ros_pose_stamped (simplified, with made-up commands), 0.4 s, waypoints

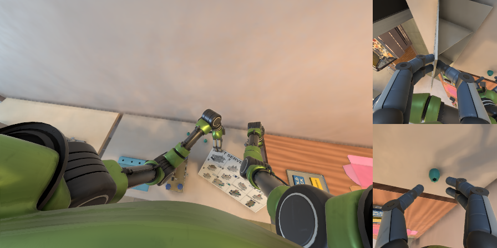R 519 -446 51, 11 -23 -97, 90 43 0, 43, tips 0 -31 145, 12 30 147, -12 29 146. L 378 -145 255, -60 -28 -75, 79 -35 -50, 0, tips 0 7 144, 12 -8 146, -12 -8 146. Base. Camera 101 9 974, 50 8 -86, 16 -99 0
right_pose: {position: {x: 0.5194, y: -0.4459, z: 0.0510}, orientation: {x: 0.531, y: 0.838, z: -0.068, w: 0.109}}
right_gripper: {position: 0.0434}
right_thumb: {thumb_x: 0.0000, thumb_y: -0.0311, thumb_z: 0.1453}
right_index: {index_x: 0.0115, index_y: 0.0296, index_z: 0.1468}
right_middle: {middle_x: -0.0115, middle_y: 0.0293, middle_z: 0.1463}
left_pose: {position: {x: 0.3779, y: -0.1450, z: 0.2551}, orientation: {x: -0.745, y: -0.566, z: 0.345, w: 0.071}}
left_gripper: {position: 0.0000}
left_thumb: {thumb_x: 0.0000, thumb_y: 0.0073, thumb_z: 0.1444}
left_index: {index_x: 0.0115, index_y: -0.0080, index_z: 0.1461}
left_middle: {middle_x: -0.0115, middle_y: -0.0078, middle_z: 0.1463}
base: {forward: 0.0000, left: 0.0000, turn_left: 0.000}

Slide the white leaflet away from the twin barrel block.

right_pose: {position: {x: 0.5191, y: -0.4456, z: 0.0512}, orientation: {x: 0.531, y: 0.838, z: -0.068, w: 0.109}}
right_thumb: {thumb_x: 0.0000, thumb_y: -0.0309, thumb_z: 0.1453}
right_index: {index_x: 0.0115, index_y: 0.0297, index_z: 0.1467}
right_middle: {middle_x: -0.0115, middle_y: 0.0294, middle_z: 0.1462}
left_pose: {position: {x: 0.3937, y: -0.1601, z: 0.2516}, orientation: {x: -0.759, y: -0.548, z: 0.344, w: 0.079}}
left_thumb: {thumb_x: 0.0000, thumb_y: 0.0043, thumb_z: 0.1434}
left_index: {index_x: 0.0115, index_y: -0.0060, index_z: 0.1451}
left_middle: {middle_x: -0.0115, middle_y: -0.0058, middle_z: 0.1453}
base: {forward: 0.0000, left: 0.0001, turn_left: 0.000}
